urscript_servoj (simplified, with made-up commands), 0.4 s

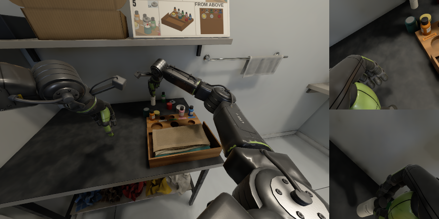R joints 90 43 -73 71 57 -75 40, 664 -332 121, 7 -3 -100, 97 -24 8, 13, tips 15 30 124, 24 58 125, 6 58 125, -10 42 56, -22 42 51. L joints 130 15 -109 101 -79 61 -108, 438 -47 160, -16 -6 -99, -96 25 14, 46, tips 15 -16 124, 21 -77 125, 4 -78 125, -13 -78 122, -28 -80 109. Torso joints 241. Base. Head -33 35. Camera 96 -50 446, 68 -45 -58, -55 -84 0
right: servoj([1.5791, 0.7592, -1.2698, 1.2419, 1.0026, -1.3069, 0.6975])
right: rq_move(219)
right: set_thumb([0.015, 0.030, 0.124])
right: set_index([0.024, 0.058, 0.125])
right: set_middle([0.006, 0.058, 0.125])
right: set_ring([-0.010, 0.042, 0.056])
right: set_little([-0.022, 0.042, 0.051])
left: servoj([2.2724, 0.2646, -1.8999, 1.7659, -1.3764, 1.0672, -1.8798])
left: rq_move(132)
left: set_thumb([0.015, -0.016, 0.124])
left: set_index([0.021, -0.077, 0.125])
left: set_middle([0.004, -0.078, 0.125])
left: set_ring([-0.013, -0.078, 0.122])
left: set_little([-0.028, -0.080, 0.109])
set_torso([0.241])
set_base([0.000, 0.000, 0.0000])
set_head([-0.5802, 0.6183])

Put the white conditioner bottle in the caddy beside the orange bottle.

right: servoj([1.5847, 0.9333, -1.2853, 1.5536, 1.0373, -1.3876, 0.8239])
right: rq_move(255)
right: set_thumb([0.016, 0.044, 0.121])
right: set_index([0.023, 0.051, 0.123])
right: set_middle([0.005, 0.050, 0.121])
right: set_ring([-0.010, 0.043, 0.056])
right: set_little([-0.022, 0.042, 0.050])
left: servoj([2.2737, 0.2652, -1.8983, 1.7631, -1.3734, 1.0701, -1.8833])
left: set_index([0.021, -0.078, 0.125])
left: set_ring([-0.013, -0.077, 0.122])
left: set_little([-0.028, -0.079, 0.109])
set_torso([0.239])
set_head([-0.5784, 0.6184])
